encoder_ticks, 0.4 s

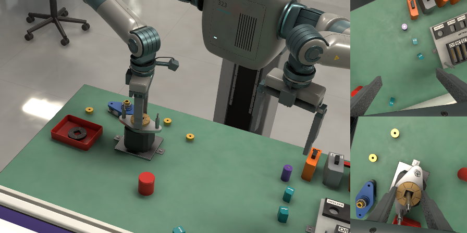R joints 110 21 -108 101 -73 76 -40, 579 -51 109, 0 0 -100, 91 42 0, 56. L joints 119 54 -98 96 108 -103 43, 582 371 265, 0 0 -100, 0 100 0, 128. Torso joints 614. Camera 1545 633 1051, -68 -40 -62, -56 83 8
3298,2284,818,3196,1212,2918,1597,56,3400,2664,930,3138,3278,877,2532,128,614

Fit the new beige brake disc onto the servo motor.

3293,2284,816,3198,1206,2913,1599,51,3400,2664,930,3137,3278,877,2532,128,614
